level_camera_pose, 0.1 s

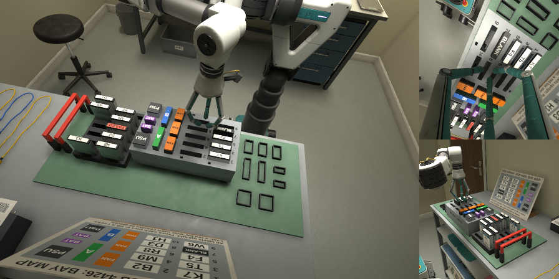R 39 562 439, 0 100 -1, -19 -2 -98, 23, tips 0 -22 198, 13 9 197, -13 9 198. Base. Camera 1538, 8 83 55, 100 -10 0
R510640360500600499481498402023t500500500i500500500m500500500 B500500500

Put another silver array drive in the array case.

R491640363499600499481499402029t500500501i505501502m495501501
